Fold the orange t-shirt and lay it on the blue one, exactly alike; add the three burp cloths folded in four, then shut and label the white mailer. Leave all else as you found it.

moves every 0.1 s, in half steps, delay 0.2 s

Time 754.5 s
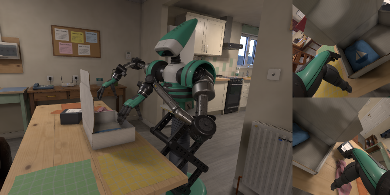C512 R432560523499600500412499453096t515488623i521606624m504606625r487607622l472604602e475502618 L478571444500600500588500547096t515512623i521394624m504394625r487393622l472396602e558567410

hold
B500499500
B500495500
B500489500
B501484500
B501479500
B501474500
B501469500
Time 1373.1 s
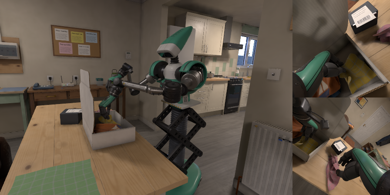C512 R435553547488599492417486446019t515530624i521564625m504564625r487564622l472566609e471562630 L438583486513599506588486546000t518457625i521443627m502453626r488454622l473452609e533537460

L482522487
L483522490
L483520490
L481518489
L481514489
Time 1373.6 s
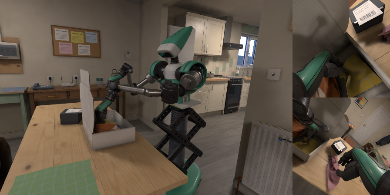C512 R435553547488599492417486446019t515530624i521564625m504564625r487564622l472566609e471562630 L433588483513599506588486546000t518457625i521443627m502453626r488454622l473452609e530538463

L481512489
L481510489e488496509
L483510490e488494509
L484508492
L485506493
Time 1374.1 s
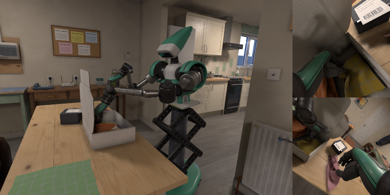C512 R435554547488599492417486446019t515530624i521564625m504564625r487564622l472566609e470562630 L428593480513599506588486546000t518457625i521443627m502452626r488454622l473452609e527539467

L491504495
hold
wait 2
Lt502464481i498525489m503508494r500498500l499498500
Lt499484492i499510496m502497498r500492500l497490501
Lt497509499i500495498m500482502r499480502l499484501
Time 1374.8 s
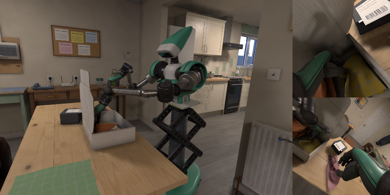C512 R435553547488599492417486446019t515530624i521564625m504564625r487564622l472566609e470562630 L425594479513599506588486546000t518457625i521443627m502453626r488454622l473452609e524538469

Lt494518500i499493498m498482500r500485500l500482500
Lt494522499i500490497m499481500r501491499
Lt498515500i500491499m500491499r501494499l501494499
Lt499506500i500496500m500498500r500495500l501497499
Lm500501500
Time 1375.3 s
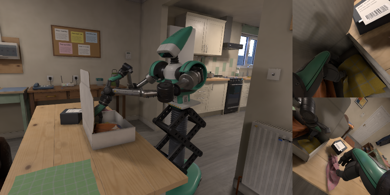C512 R435553547488599492417486446019t515530624i521564625m504564625r487564622l472566609e470562630 L425594479513599506588486546019t515469625i521436625m504434626r487437622l472433610e524538469

Lt500499501
Lt500499500i500501500
L500496500
L498494499
L498494499
L498494499
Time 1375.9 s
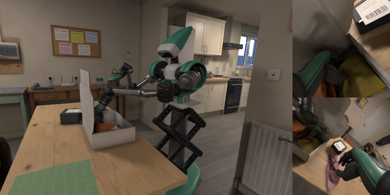C512 R435553547488599492417486446019t515530624i521564625m504564625r487564622l472566609e470562630 L425594479512599506588486546027t515474625i521432625m504432625r488432622l473430609e524538469

L498492499
L500488500
L504482500
L507474500
L513464501
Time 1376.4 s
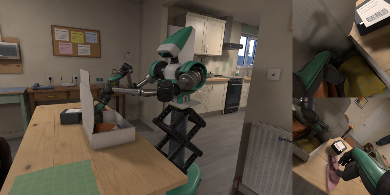C512 R435553547488599492417486446019t515530624i521564625m504564625r487564622l472566609e470562630 L424592478512599506588486546027t515474624i521432625m504432625r488432622l473430609e524538469

L519454504
L525446506
L528442508
L528446508
L525450506e513478482
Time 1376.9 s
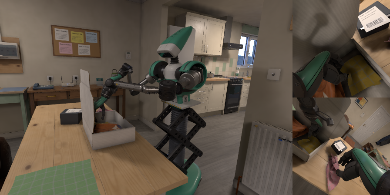C512 R435553547488599492417486446019t515530624i521564625m504564625r487564622l472566609e470562630 L429581479512599506588486546027t515474624i521432625m504432625r488432622l473430609e527535464

L517462506
hold
L502496501
hold
hold
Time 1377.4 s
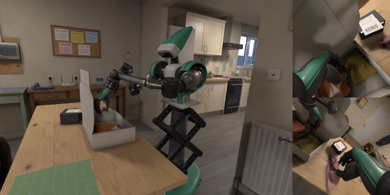C512 R435553547488599492417486446019t515530624i521564625m504564625r487564622l472566609e470562630 L434570480512599506588486546027t515474624i521432625m504432625r488432622l473430609e530530460

L500510500501500503500
L498520499499500506500
L498526499496500507500
L498530499495500509500
L498534499495500509500
